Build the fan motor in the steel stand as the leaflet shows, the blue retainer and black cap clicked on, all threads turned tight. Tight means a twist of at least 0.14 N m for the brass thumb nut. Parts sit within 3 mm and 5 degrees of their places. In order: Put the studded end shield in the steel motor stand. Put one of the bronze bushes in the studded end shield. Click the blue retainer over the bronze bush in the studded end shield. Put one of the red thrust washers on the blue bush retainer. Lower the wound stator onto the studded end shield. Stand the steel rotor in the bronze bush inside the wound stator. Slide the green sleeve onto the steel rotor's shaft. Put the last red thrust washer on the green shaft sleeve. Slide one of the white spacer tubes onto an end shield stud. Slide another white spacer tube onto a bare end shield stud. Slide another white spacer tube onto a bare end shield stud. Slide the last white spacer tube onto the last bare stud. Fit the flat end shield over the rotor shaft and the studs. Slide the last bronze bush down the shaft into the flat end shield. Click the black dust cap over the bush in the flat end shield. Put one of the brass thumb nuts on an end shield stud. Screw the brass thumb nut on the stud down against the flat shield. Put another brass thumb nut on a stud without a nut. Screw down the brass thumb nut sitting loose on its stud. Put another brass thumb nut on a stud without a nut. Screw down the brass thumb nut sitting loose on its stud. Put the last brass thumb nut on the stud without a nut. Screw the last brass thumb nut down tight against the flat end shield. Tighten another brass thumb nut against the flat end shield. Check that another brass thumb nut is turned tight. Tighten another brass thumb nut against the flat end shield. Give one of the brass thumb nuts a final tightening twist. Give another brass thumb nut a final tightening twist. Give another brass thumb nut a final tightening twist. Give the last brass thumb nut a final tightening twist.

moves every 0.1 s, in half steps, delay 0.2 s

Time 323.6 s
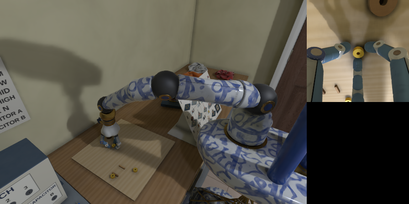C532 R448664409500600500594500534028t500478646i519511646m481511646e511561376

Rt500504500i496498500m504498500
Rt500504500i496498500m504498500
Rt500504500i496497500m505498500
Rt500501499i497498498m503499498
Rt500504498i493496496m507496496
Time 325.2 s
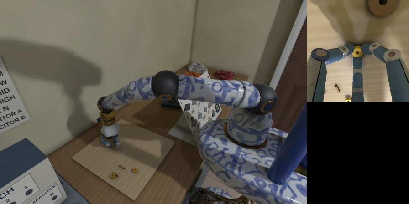C532 R448663409500600500594500534014t500484646i513507646m487507646e511561376

R502438500
R500450500
R500466500
hold
hold
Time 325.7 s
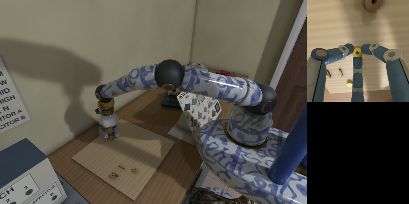C532 R448649409499600500594501534014t500484646i513507646m487507646e513551375

hold
R500498500
R500498500 B500498500
B500490500
Ri492493495m508494496 B500477500
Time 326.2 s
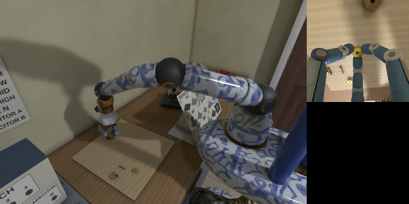C532 R448647409500600500594500534014t500484646i513507646m487507646e514550375

B500464500
B500457500
B500458500
B500465500
B500478500
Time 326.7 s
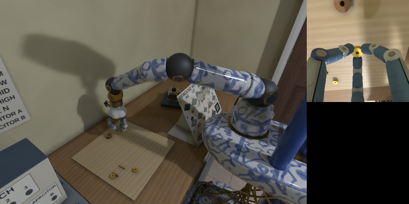C532 R456647421500600500594500534014t500484646i513507646m487507646e522550387

hold
hold
hold
hold
hold
